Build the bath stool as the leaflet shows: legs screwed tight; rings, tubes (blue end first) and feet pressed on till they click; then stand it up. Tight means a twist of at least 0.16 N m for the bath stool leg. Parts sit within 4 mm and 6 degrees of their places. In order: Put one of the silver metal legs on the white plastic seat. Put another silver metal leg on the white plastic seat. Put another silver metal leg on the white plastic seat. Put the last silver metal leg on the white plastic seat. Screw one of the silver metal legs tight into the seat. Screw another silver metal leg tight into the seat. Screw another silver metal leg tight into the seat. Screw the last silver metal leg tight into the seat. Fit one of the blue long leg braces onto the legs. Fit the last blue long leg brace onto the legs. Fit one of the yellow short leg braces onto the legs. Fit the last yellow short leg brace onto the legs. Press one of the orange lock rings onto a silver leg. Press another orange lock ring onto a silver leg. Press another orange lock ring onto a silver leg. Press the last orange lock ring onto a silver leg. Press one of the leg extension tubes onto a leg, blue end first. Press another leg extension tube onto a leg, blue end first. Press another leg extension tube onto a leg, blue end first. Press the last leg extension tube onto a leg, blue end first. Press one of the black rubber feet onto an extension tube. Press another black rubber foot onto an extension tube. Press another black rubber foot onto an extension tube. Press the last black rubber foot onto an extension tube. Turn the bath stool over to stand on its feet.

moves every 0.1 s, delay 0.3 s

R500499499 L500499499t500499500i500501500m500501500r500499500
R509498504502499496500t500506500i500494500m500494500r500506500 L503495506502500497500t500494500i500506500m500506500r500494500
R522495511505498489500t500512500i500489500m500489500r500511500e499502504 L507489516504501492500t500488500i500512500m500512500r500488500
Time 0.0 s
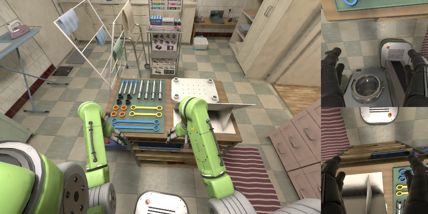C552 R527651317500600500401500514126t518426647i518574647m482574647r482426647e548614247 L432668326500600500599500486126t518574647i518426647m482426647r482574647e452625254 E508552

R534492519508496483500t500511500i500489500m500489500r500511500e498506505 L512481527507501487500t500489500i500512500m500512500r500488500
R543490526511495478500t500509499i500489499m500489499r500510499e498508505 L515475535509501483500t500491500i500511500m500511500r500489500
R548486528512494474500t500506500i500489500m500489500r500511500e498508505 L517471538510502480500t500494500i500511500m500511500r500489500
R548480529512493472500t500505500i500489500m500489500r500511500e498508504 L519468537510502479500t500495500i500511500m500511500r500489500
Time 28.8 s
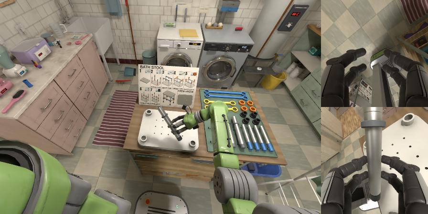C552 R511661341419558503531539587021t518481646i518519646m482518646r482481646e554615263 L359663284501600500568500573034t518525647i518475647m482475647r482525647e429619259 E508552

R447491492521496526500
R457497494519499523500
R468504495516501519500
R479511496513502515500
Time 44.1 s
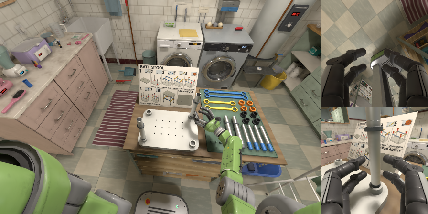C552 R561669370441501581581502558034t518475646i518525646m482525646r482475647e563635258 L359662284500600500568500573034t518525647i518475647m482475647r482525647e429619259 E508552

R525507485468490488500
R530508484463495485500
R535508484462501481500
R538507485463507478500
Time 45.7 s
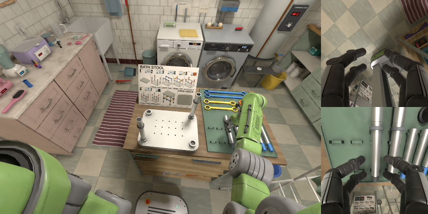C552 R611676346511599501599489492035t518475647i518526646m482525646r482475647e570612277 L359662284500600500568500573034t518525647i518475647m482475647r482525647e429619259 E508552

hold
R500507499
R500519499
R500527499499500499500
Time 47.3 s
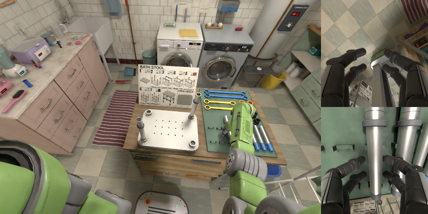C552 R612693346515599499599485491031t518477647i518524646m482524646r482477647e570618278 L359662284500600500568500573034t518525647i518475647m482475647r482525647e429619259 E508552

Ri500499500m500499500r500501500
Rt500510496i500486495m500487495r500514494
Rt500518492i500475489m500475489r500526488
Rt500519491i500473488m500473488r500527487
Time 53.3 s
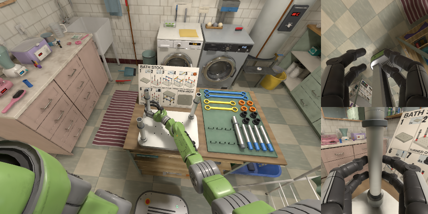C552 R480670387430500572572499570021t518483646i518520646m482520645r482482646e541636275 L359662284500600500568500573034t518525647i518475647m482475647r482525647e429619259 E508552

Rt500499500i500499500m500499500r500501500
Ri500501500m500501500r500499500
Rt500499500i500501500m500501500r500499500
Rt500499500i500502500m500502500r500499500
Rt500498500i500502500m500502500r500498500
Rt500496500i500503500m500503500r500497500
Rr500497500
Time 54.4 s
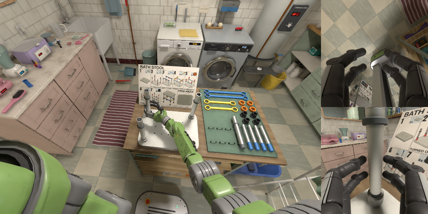C552 R480671387430501572572499570032t518477646i518525646m482525646r482477646e541636275 L359663284500600500568500573034t518525647i518475647m482475647r482525647e429619259 E508552

R523492477500499500500
R529491475500497500500m500501500
R533492477500495500500
R535494480499494500500
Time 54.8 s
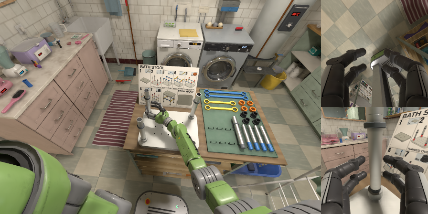C552 R484670382430501572572499570035t518475646i518525646m482525646r482475646e543637270 L359663284500600500568500573034t518525647i518475647m482475647r482525647e429619259 E508552

R536495483498493499500
R538497485496493498500
R544499485494493496500
R552500483491493493500
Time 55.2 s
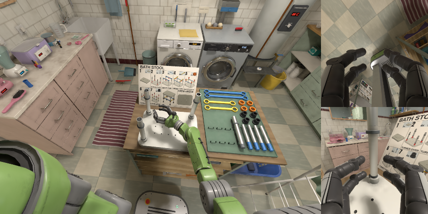C552 R498667373426503567567500574035t518475646i518525646m482526646r482475646e549639260 L359662284500600500568500573034t518525647i518475647m482475647r482525647e429619259 E508552

R558501483488493491500
R560503484485495490500
R560505486483498489500
R560505487481500488500
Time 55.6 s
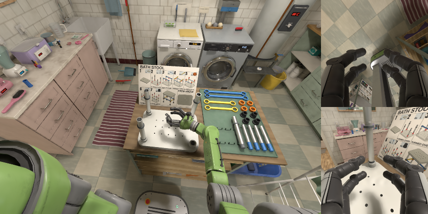C552 R518667366420516558559503580035t518475646i518525646m482526646r482475646e554637256 L359663284500600500568500573034t518525647i518475647m482475647r482525647e429619259 E508552

R560505488480502487500
R560505490480505486500
R559505491479508486500
R560504491478510485500
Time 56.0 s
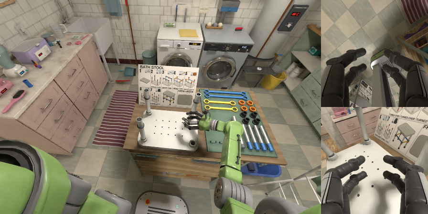C552 R544670360424542549559515579035t518475646i518525646m482526646r482475646e560633259 L359662284500600500568500573034t518525647i518475647m482475647r482525647e429619259 E508552

R560505491478512485500
R560504492479514485500
R560502491479516485500
R560501491479518484500
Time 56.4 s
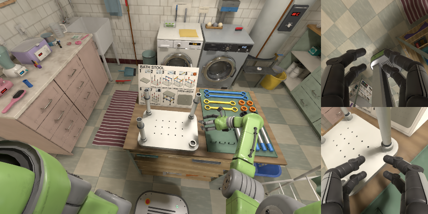C552 R570673355441570540573524564035t518475646i518525646m482526646r482475646e566627263 L359662284500600500568500573034t518525647i518475647m482475647r482525647e429619259 E508552

R559501491479520484500
R558500490480522484500
R555499490482522484500
R549499491484520485500
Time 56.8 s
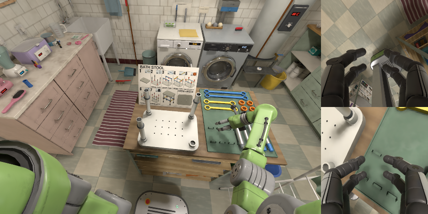C552 R596676351467591526591523536035t518475646i518525646m482526646r482475646e573620270 L359662284500600500568500573034t518525647i518475647m482475647r482525647e429619259 E508552

R540498493487516487500
R529498494490513490500
R518499496494508494500
R508499498498503497500
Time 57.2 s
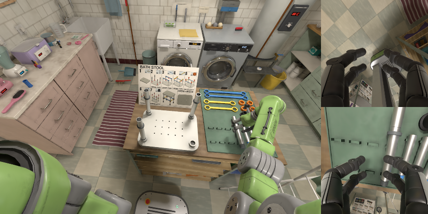C552 R619676346492599508600508502035t518475646i518525646m482526646r482475646e579613278 L359662284500600500568500573034t518525647i518475647m482475647r482525647e429619259 E508552

hold
R499498499500500499500
hold
hold
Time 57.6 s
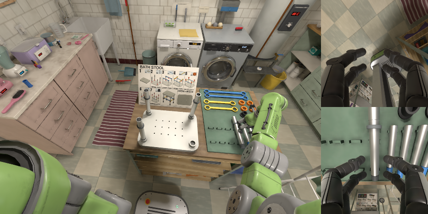C552 R626676345500600501600501492035t518475646i518525646m482526646r482475646e582610281 L359662284500600500568500573034t518525647i518475647m482475647r482525647e429619259 E508552

R500500500
R500502500
R500513499
R500524499
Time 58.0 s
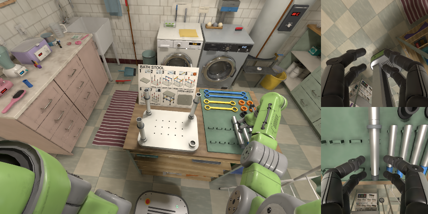C552 R626676345500600501600500492035t518475646i518525646m482526646r482475646e582611281 L359662284500600500568500573034t518525647i518475647m482475647r482525647e429619259 E508552

R500528499500501500500
R500527499501501500500
R500525499
R500521498
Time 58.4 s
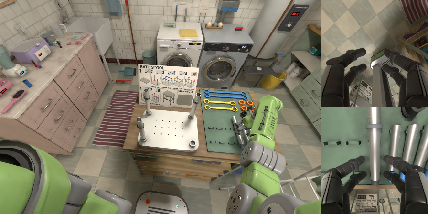C552 R626685345500600500600500491035t518475646i518525646m482526646r482475646e582613282 L359662284500600500568500573034t518525647i518475647m482475647r482525647e429619259 E508552

R500512498
R500504499
hold
Rt500502500i500498500m500498500r500502500
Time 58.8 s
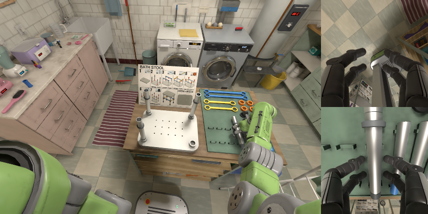C552 R626694345500600501600500491035t518475646i518525646m482526646r482475646e583616283 L359662284500600500568500573034t518525647i518475647m482475647r482525647e429619259 E508552

Rt500504500i500496500m500496500r500504500
hold
Rt500504500i500496500m500496500r500504500
Rt500504500i500496500m500496500r500504500
Rt500504500i500496500r500504500
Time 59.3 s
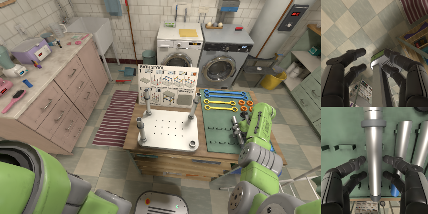C552 R626694345500600501600500491031t518476646i518524646m482524646r482476646e583616283 L359662284500600500568500573034t518525647i518475647m482475647r482525647e429619259 E508552

Rt500499500i500499500m500500501r500501500
Rt500511496i500483494m500484494r500516494
Rt500522490i500468484m500469485r500531485
R500499499t500525488i500464481m500465481r500535481
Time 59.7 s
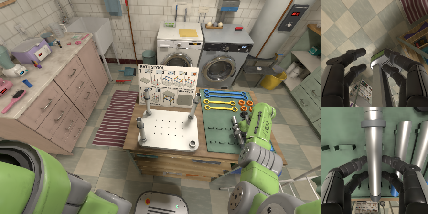C552 R626694345500600501600500491025t518480647i518521647m482521647r482480647e583616283 L359662284500600500568500573034t518525647i518475647m482475647r482525647e429619259 E508552

Rt500523489i500467483m500468484r500532483
Rt500521490i500469485m500471486r500530485
Ri500470486m500471487
Rm500472487r500529486
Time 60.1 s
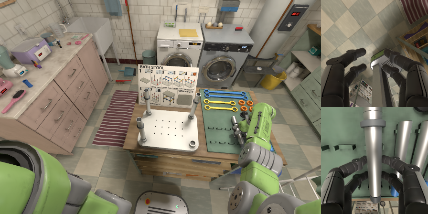C552 R626694345500600501600500491021t518482646i518518646m482519645r482482646e582616282 L359662284500600500568500573034t518525647i518475647m482475647r482525647e429619259 E508552

Rt500520491i500471486
hold
R499498500
hold
R500499499
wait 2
R500483499
R499467499501499501500
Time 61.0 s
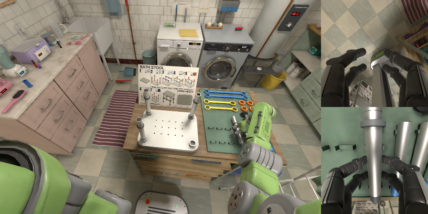C552 R626694345500600501600500491021t518482646i518519646m482519645r482482646e582616283 L359662284500600500568500573034t518525647i518475647m482475647r482525647e429619259 E508552

R494461498504495506500
R488463497507489512500
R479470496513483519500e505496486
R469479495520479524500
